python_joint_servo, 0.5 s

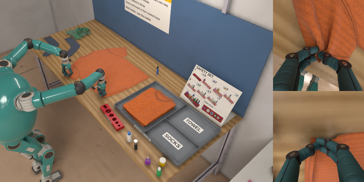R joints 109 49 -99 64 -72 71 125, 625 -207 17, 0 1 -100, 1 100 1, 0, tips 0 -4 142, 12 2 143, -12 8 145. L joints 103 62 -88 94 -86 74 -4, 532 205 16, 0 1 -100, 53 -85 -1, 0, tips 0 5 143, 12 -8 145, -12 -8 145. Torso joints 425. Base. Camera -138 -1591 1488, 46 57 -68, 77 -64 -1
right.servo_j([1.905, 0.859, -1.724, 1.112, -1.264, 1.246, 2.173])
right.gripper.move(0.000)
right.move_thumb(0.000, -0.004, 0.142)
right.move_index(0.012, 0.002, 0.143)
right.move_middle(-0.012, 0.008, 0.145)
left.servo_j([1.792, 1.085, -1.537, 1.640, -1.501, 1.297, -0.074])
left.gripper.move(0.000)
left.move_thumb(0.000, 0.005, 0.143)
left.move_index(0.012, -0.008, 0.145)
left.move_middle(-0.012, -0.008, 0.145)
torso.move(0.425)
base.move(0.000, 0.000, 0.000)

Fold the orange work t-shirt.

right.servo_j([1.923, 0.874, -1.721, 1.132, -1.260, 1.264, 2.181])
right.move_thumb(0.000, 0.010, 0.135)
right.move_index(0.012, -0.006, 0.139)
right.move_middle(-0.012, -0.007, 0.139)
left.servo_j([1.809, 1.100, -1.527, 1.657, -1.488, 1.318, -0.069])
left.move_thumb(0.000, -0.010, 0.134)
left.move_index(0.012, 0.005, 0.139)
left.move_middle(-0.012, 0.005, 0.139)
